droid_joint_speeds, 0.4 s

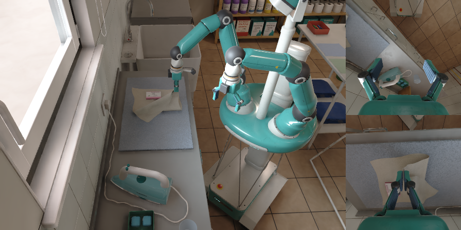R joints 37 -3 120 -20 53 19, 292 -438 108, 0 1 -100, 71 71 1, 2. L joints -43 36 55 -15 103 41, 437 -33 325, 0 0 -100, 0 100 0, 96. Torso joints 516. Camera 1228 376 1080, -54 -48 -69, -67 74 1

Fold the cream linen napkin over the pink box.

[0.53, 0.05, 0.06, 0.10, -0.25, -0.54, 0.96, 0.00, 0.00, 0.00, 0.00, 0.00, 0.00, 0.00, 0.000]
